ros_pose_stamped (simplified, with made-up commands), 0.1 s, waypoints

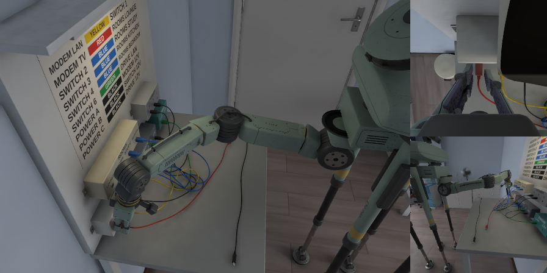R 858 302 85, 27 0 -96, 0 -100 0, 24. Base. Camera 530 758 894, 12 -74 -67, -99 -16 0
pose: {position: {x: 0.8578, y: 0.3020, z: 0.0848}, orientation: {x: -0.990, y: 0.000, z: -0.138, w: 0.000}}
gripper: {position: 0.0240}
base: {forward: 0.0000, left: 0.0000, turn_left: 0.000}

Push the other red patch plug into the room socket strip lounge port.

pose: {position: {x: 0.8425, y: 0.3014, z: 0.1022}, orientation: {x: -0.990, y: -0.002, z: -0.139, w: 0.002}}
base: {forward: 0.0003, left: 0.0002, turn_left: 0.000}
